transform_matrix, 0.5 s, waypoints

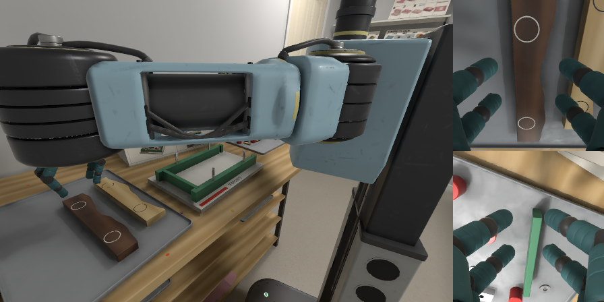R 529 -419 101, 0 2 -100, 100 10 0, 26, tips 19 -21 131, 19 21 131, -19 21 131, -19 -21 131. L 563 297 109, 0 -1 -100, -18 -98 1, 51, tips 19 33 131, 19 -34 131, -19 -34 131, -19 34 131. Base. Camera 76 521 376, 38 -84 -39, -90 -43 4
right matrix: -0.097 0.995 -0.004 0.529 0.995 0.097 0.016 -0.419 0.016 -0.002 -1.000 0.101; gripper: 0.026; thumb: 0.019 -0.021 0.131; index: 0.019 0.021 0.131; middle: -0.019 0.021 0.131; ring: -0.019 -0.021 0.131
left matrix: 0.984 -0.178 0.002 0.563 -0.178 -0.984 -0.006 0.297 0.003 0.006 -1.000 0.109; gripper: 0.051; thumb: 0.019 0.033 0.131; index: 0.019 -0.034 0.131; middle: -0.019 -0.034 0.131; ring: -0.019 0.034 0.131
base: 0.000 0.000 0.000

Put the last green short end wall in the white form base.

right matrix: 0.014 1.000 -0.003 0.542 1.000 -0.014 0.006 -0.466 0.006 -0.003 -1.000 0.091
left matrix: 0.984 -0.177 0.001 0.563 -0.177 -0.984 -0.006 0.297 0.002 0.006 -1.000 0.109; thumb: 0.019 0.034 0.130
